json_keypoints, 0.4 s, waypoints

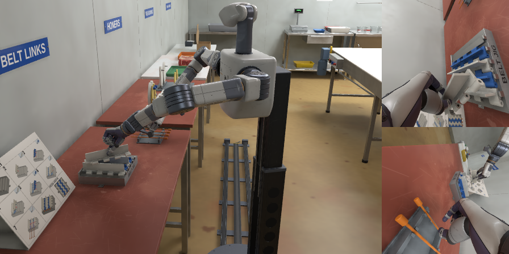R 431 -407 66, 53 -17 -83, 30 95 0, 7, tips 15 31 124, 15 63 126, 6 43 74, -10 40 66, -22 40 59. L 664 8 154, 58 17 -79, -33 94 -3, 0, tips 15 -36 125, 17 -52 126, 7 -45 64, -10 -42 57, -22 -41 52. Base. Camera 610 1558 848, -19 -91 -36, -98 20 0
{"right": {"points": [367.0, -386.7, 165.0, 427.1, -420.1, 65.7, 435.2, -394.6, 65.7], "thumb": [14.8, 31.3, 124.4], "index": [15.2, 62.5, 125.6], "middle": [5.9, 43.4, 74.0], "ring": [-10.2, 40.4, 65.7], "little": [-21.8, 39.6, 59.2]}, "left": {"points": [594.4, -12.3, 249.0, 661.0, 17.7, 153.3, 667.5, -1.2, 154.0], "thumb": [15.0, -35.5, 124.7], "index": [16.5, -51.8, 125.6], "middle": [6.8, -44.6, 63.9], "ring": [-9.7, -42.3, 57.1], "little": [-21.7, -41.3, 52.4]}, "base": [0.0, 0.0, 0.000]}

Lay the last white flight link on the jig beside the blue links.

{"right": {"points": [367.3, -387.1, 165.0, 427.4, -420.3, 65.7, 435.5, -394.8, 65.7], "thumb": [14.8, 30.7, 124.4], "index": [15.1, 62.8, 125.6], "middle": [5.7, 43.4, 73.8], "ring": [-10.3, 40.4, 65.5], "little": [-21.6, 39.6, 59.2]}, "left": {"points": [574.1, -100.7, 249.7, 647.1, -104.0, 154.0, 644.6, -123.8, 154.9], "thumb": [16.7, -45.3, 121.8], "index": [16.7, -48.9, 124.0], "middle": [6.7, -44.1, 64.1], "ring": [-9.8, -42.5, 56.8], "little": [-21.4, -41.3, 52.4]}, "base": [-0.1, -0.1, 0.000]}
